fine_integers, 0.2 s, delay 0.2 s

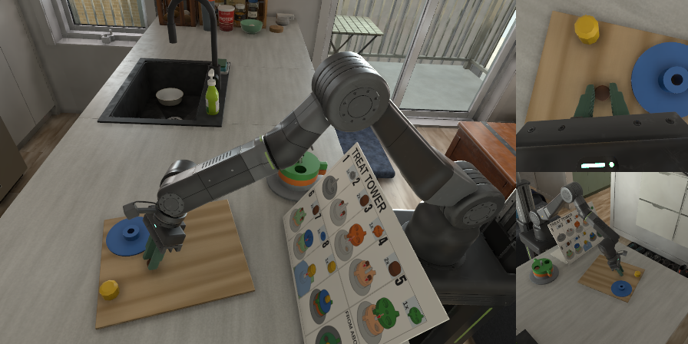R 776 89 34, 37 26 -89, 57 -82 0, 23. Base. Camera 559 536 697, -3 -76 -65, -100 0 5
77621,8945,3360,-27893,-8760,-6660,2293,0,0,0

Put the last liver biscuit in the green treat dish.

75326,7185,7544,-27738,-9115,-6616,1816,-4,-2,0
